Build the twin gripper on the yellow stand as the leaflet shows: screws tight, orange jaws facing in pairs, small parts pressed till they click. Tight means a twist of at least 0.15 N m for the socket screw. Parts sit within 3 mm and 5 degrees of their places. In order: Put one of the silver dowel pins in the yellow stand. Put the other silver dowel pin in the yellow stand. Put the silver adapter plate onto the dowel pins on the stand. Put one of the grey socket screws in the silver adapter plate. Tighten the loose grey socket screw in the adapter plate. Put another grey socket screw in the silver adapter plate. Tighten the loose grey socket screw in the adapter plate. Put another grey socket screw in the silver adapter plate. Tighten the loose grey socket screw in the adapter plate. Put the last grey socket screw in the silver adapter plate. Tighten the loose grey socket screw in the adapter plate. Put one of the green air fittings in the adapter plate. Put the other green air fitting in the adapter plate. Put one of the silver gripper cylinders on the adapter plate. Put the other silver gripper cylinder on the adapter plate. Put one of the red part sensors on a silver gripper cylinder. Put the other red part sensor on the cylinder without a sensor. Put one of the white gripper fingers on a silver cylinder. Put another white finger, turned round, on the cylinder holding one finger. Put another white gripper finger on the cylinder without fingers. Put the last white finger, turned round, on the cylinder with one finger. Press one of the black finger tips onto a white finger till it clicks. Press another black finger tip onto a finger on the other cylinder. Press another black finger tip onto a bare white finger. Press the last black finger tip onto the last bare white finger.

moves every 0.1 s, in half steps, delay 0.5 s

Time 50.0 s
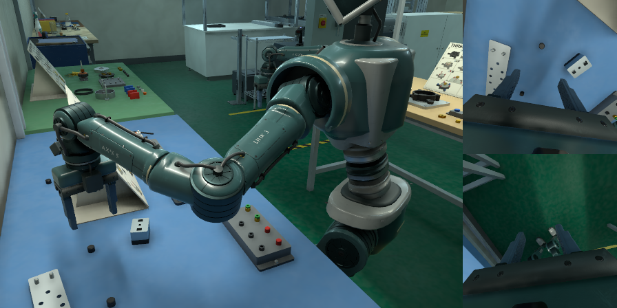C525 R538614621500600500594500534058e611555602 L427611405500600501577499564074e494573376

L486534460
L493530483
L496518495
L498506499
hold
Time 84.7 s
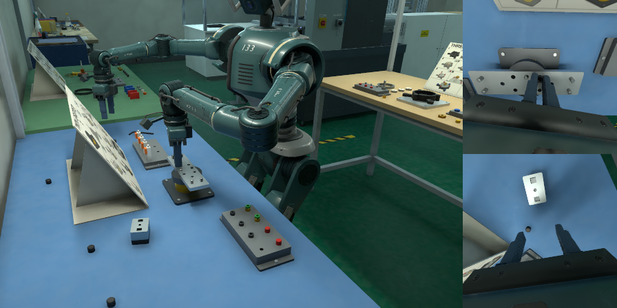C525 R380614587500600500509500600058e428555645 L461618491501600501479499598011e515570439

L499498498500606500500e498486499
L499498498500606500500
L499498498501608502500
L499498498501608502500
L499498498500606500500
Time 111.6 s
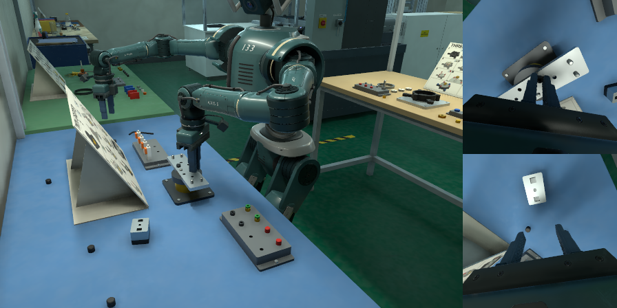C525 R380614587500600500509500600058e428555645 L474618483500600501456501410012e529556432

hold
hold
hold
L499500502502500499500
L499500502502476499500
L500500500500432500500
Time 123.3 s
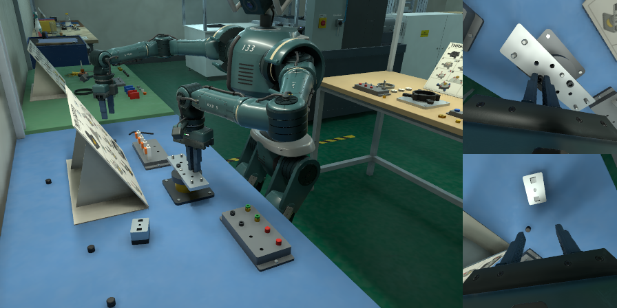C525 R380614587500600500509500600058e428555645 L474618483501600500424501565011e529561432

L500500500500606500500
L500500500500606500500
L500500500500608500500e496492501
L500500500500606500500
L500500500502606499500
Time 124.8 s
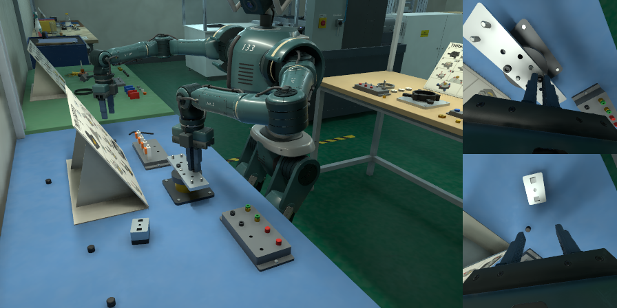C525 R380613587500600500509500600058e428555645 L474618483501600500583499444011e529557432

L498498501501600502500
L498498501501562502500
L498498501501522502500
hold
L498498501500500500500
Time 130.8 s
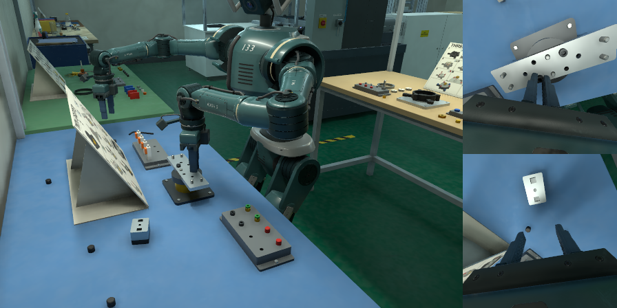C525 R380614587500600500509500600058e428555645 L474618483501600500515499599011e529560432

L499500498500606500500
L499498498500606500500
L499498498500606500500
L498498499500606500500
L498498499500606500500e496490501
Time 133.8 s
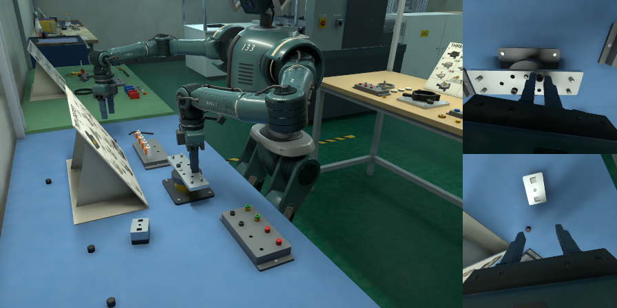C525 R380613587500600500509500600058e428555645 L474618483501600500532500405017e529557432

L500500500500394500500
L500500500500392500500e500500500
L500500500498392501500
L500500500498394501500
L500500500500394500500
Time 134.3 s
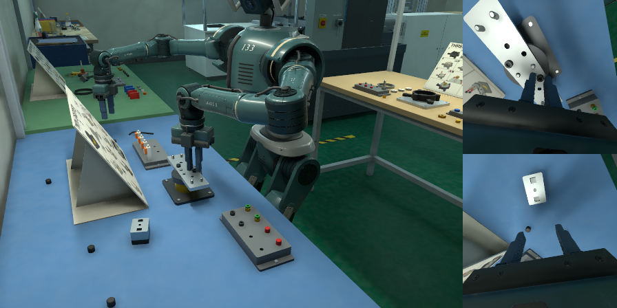C525 R380614587500600500509500600058e428555645 L473618483501600500597499476017e529557432

L500500500500392500500e500500500
L500500500500392500500
L500500500500394500500
L500500500498394501500
L500500500498394501500
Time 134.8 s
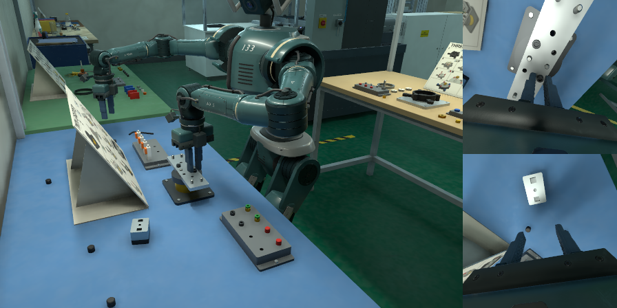C525 R380614587500600500509500600058e428555645 L474618483501600500579499561017e529559432

L500500500500392500500e500498500
L500500500500392500500
L500500500498394501500
L500500500498394501500
L500500500501394502500
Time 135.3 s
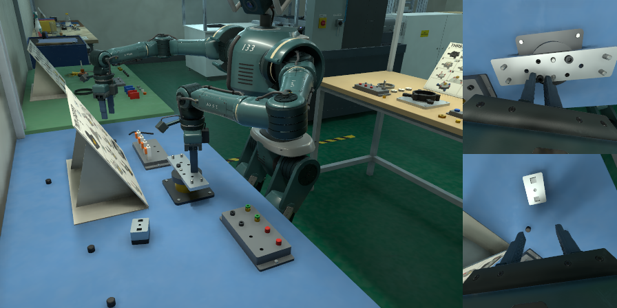C525 R380614587500600500509500600058e428555645 L473618483501600500480500598017e529560432

L500500500501402502500
L500500500500438500500e500500500
L500502500
hold
hold
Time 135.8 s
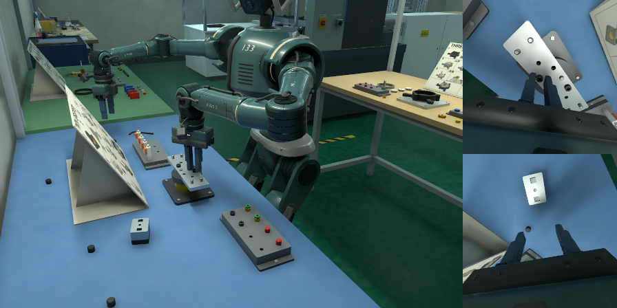C525 R380614587500600500509500600058e428555645 L473618483501600500406501535017e529561433

L500500500500500500483
hold
hold
hold
L498500501500508500500
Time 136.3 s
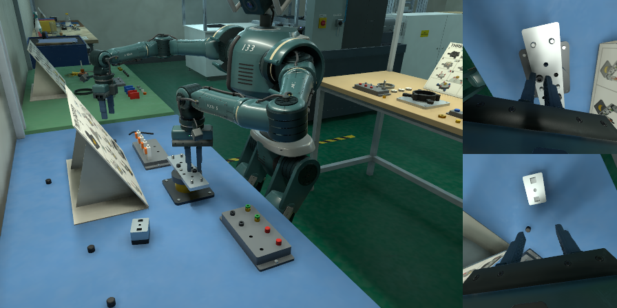C525 R380614587500600500509500600058e428555645 L473618483501600500400501498017e529562433

L498500501500546500500
L498500501500586500500
L498500501500606500500e499492498
L500500500502612499500
L500500500502610499500
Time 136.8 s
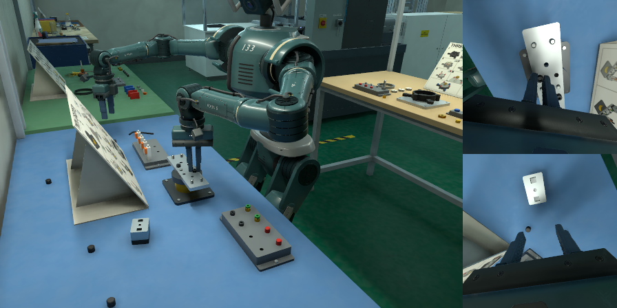C525 R380614587500600500509500600058e428555645 L474618483501600500400501498011e529562433

L500500500502608499500
L500500500500610500500e496492501
L500500500500608500500
L500500500500608500500
L500500500502610499500
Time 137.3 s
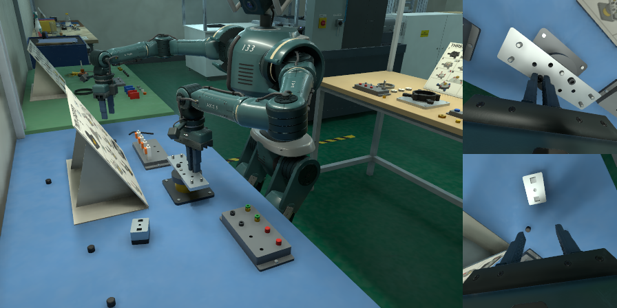C525 R380614587500600500509500600058e428555645 L474618483501600500426501567011e529561432

L500500500502610499500e498492501
L500500500500610500500
L499500498500610500500
L499500498500610500500
L499500498500610500500
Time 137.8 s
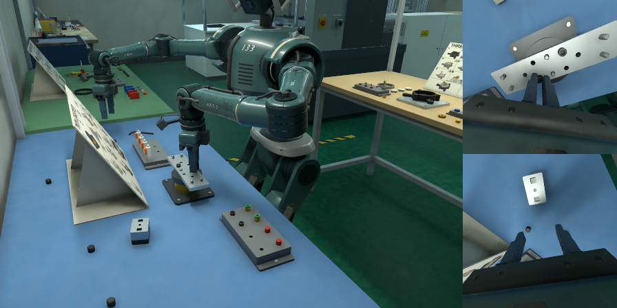C525 R380614587500600500509500600058e428555645 L474618483501600500529500596011e529560432

L499498498500610500500e496488501
L499498498500610500500
L499498498500610500500
L498498499500610500500
L498498499500608500500
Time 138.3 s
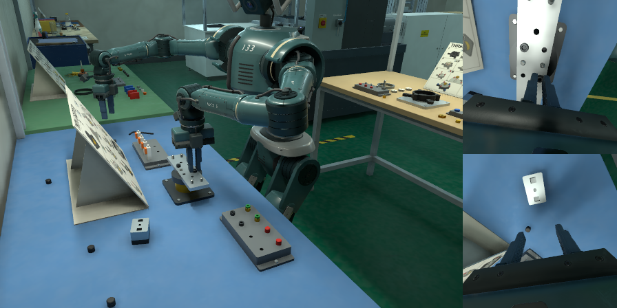C525 R380614587500600500509500600058e428555645 L474619483501600500597499524011e529559432

L498498499500610500500
L498498501502604499500e498494501
L500498500502564499500
L500500500500522500500
hold
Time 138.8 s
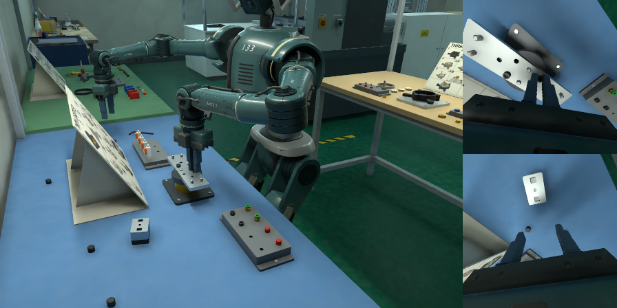C525 R380614587500600500509500600058e428555645 L474619483501600500571499429011e528557432

L502500499500502500500
hold
hold
L500500500500500500514
L500500500500500500505
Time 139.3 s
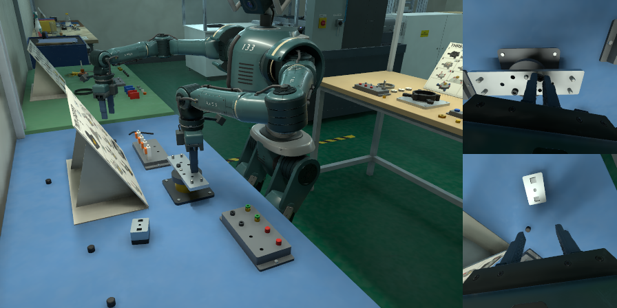C525 R380614587500600500509500600058e428555645 L473618483501600500519500402012e528557432

hold
hold
L500498500
L500492500
L502484499500496500500
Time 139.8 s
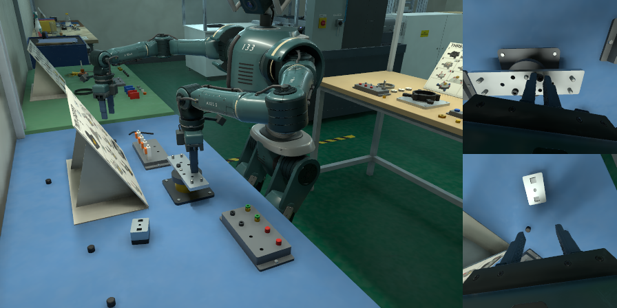C525 R380614587500600500509500600058e428555645 L473618483501600500518500402014e529557432

L509474489500484500500
L516468476500468500509
L524476462500450500500
L531490451500434500500
L536498447500428500500
L538502445500426500500
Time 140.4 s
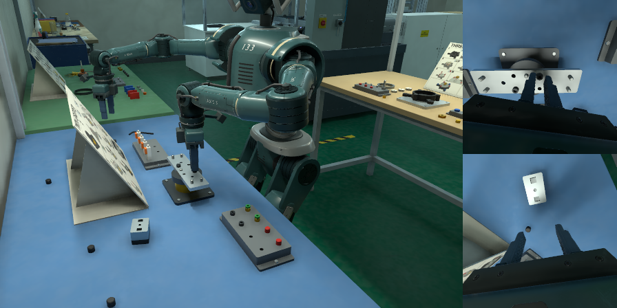C525 R380614587500600500509500600058e428555645 L474616482501600500521500402017e529556432

L536506445500426500500
L536508445500426500500
L536506445500428500500
L536506445500426500500
L536508445500426500500
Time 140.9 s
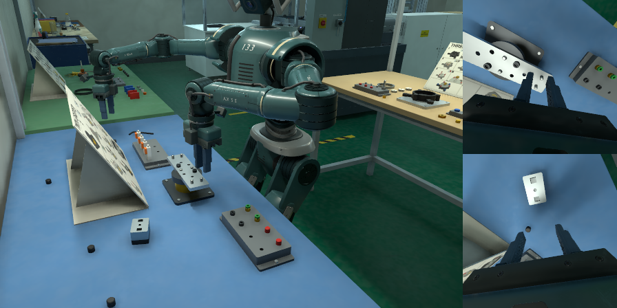C525 R380614587500600500509500600058e428555645 L482612470500600501569500428026e543554430

L538508445500426500500
L538506445499428498500
L536508445499426498500
L536512445500426500500
L536514445498428501500
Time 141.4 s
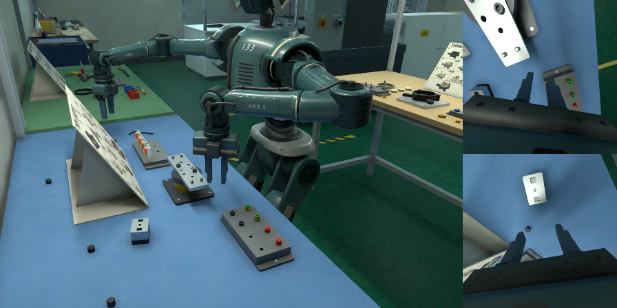C525 R380614587500600500509500600058e428555645 L491614456500600501600501490026e561554431

L535524448498432501500
L529534456500442500500e521502508
L517538474500464500500e509506503
L507534489500486500500e499504498
L501518498e498500499
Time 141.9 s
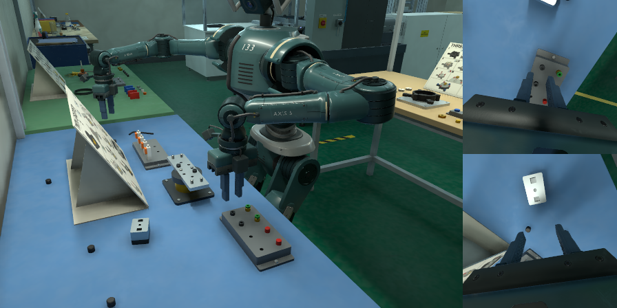C525 R380614587500600500509500600058e428555645 L501616440500600501582500557026e575552435

Le498500499
hold
hold
L498508501
L498516499
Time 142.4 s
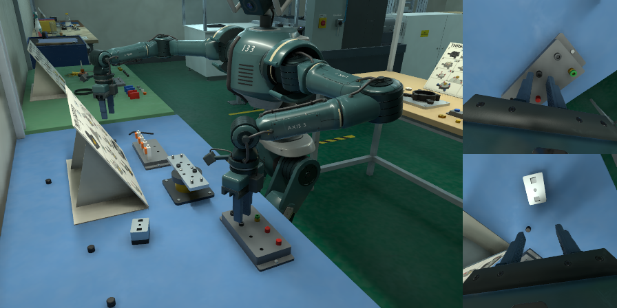C525 R380613587500600500509500600058e428555645 L506624433499600501557500582026e580552437

L498520499
L498518501500500500474
L500510500
L500504500
hold
hold
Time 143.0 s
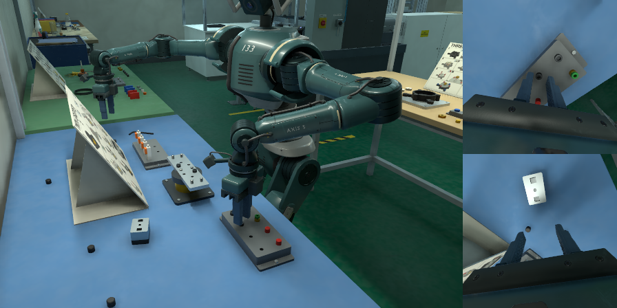C525 R380614587500600500509500600058e428555645 L506627433499600501557500582026e579553437

hold
L500500500
L500494500
L500484500
L500476500
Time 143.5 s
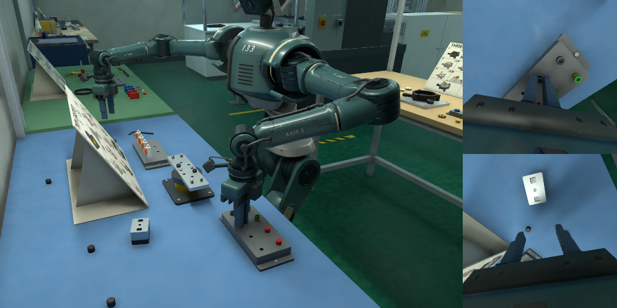C525 R380614587500600500509500600058e428555645 L506629433499600501557500582012e578553437

L498470501500496500500
L490462509500482500500
L480458523500464500500
L470464534500446500500
L464472540500432500500
L459478546500426500500
L459482546500426500500
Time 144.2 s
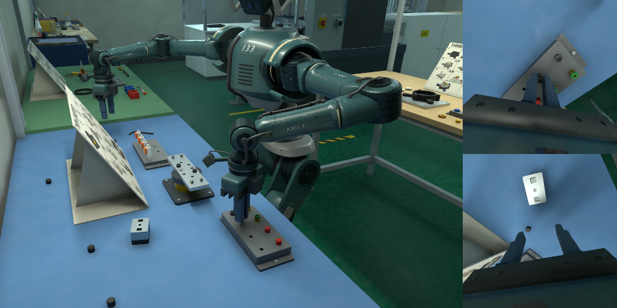C525 R380614587500600500509500600058e428555645 L506625433499600501557500582012e579552437

L461484545500424500500
L461486545502424501500
L461488545502424501500
L461488545500424500500e446498487
L461488545500424500500e445500491
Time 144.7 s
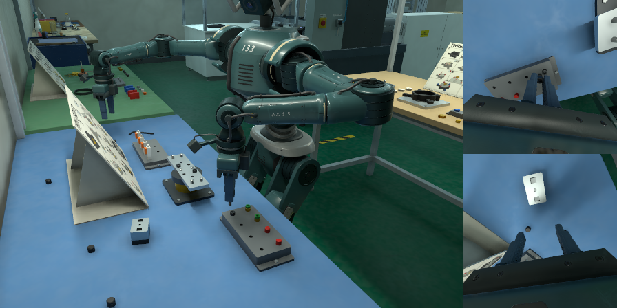C525 R380614587500600500509500600058e428555645 L498616442500600500507500600012e572554434

L461486545501426502500e444502494
L462488547502424501500
L461486545500424500500
L461488543500424500500
L459490546501424502500
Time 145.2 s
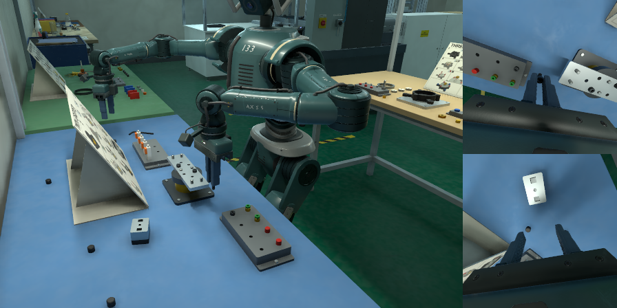C525 R380614587500600500509500600058e428556645 L488612453500600500446500584012e559555431

L461492545502424501500
L463496544502426499500
L465506542500430500500
L469516536501440502500
L482526522501462502500
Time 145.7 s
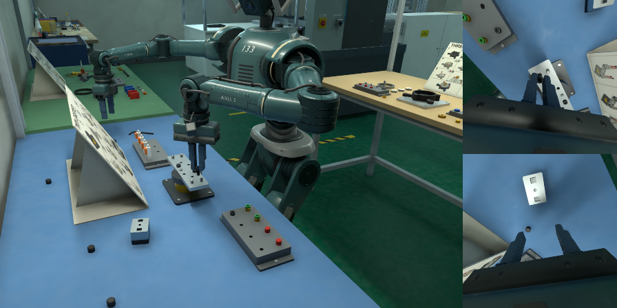C525 R380614587500600500509500600058e428556645 L477608466500600499402500521012e542556430

L492532509500486500500e490506503
L498522501500496500500
hold
hold
hold
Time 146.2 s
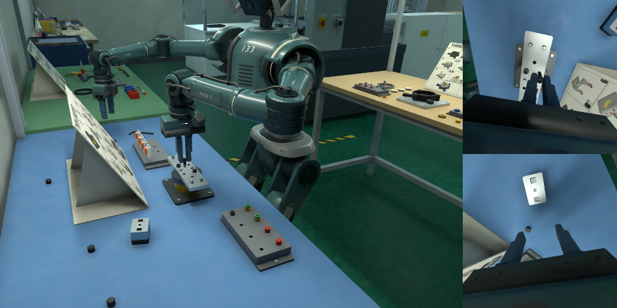C525 R380614587500600500509500600058e428556645 L468608477501600500408501461012e527558433

L504502501
L504506501
L504512501
L502518499501500498500
L500522500
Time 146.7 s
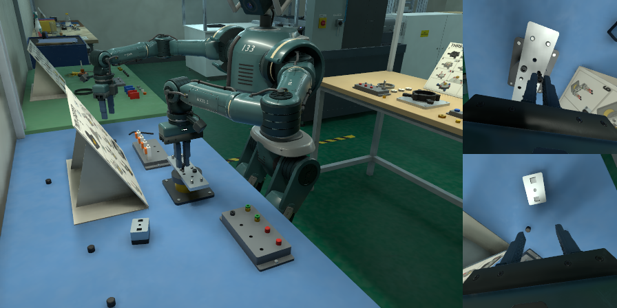C525 R380614587500600500509500600058e428555645 L466613479500600500413500451012e525559433

L498520501500500500500
L500512500
hold
hold
L500502500500544500500
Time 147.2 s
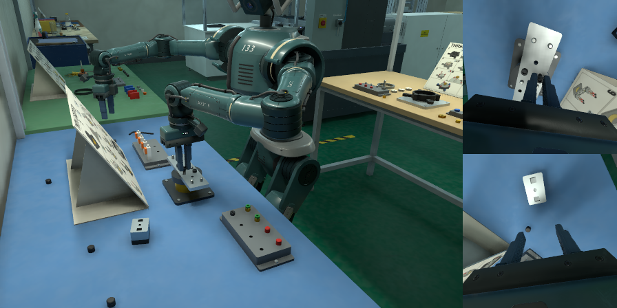C525 R380614587500600500509500600058e428555645 L467616479501600501413501451012e526560433

L500502500500590500500
L500502500500606500500
L500502500500608500500e501492498
L502502499500608500500
L502502499500608500500
